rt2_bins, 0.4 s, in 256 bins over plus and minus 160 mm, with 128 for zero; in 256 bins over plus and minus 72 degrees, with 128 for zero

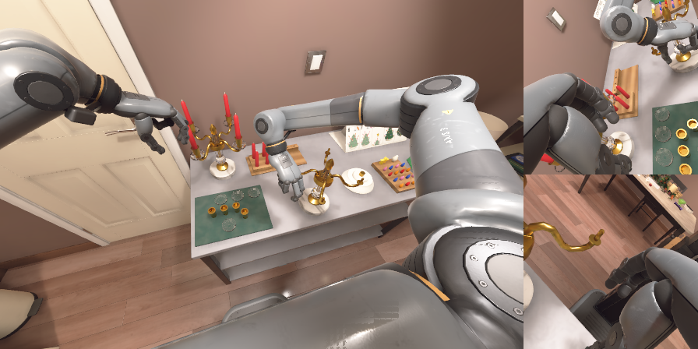R 436 -203 208, -1 -1 -100, -97 -25 2, 71, tips 17 3 123, 28 90 125, 6 90 124, -13 40 67. L 509 102 410, 2 -1 -100, -48 88 -1, 39, tips 17 -19 124, 26 -75 125, 6 -75 125, -13 -40 67. Base. Head -16 50. Camera 124 -21 690, 62 -18 -77, -27 -96 0

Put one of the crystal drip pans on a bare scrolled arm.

0 123 195 86 128 128 153 66 128 128 128 128 128 128 128 128 128 128 128 128 128 128 128 128 128 128 150 128 128 128 128 128 128 128 128 128 128 128 128 128 128 128 128 128
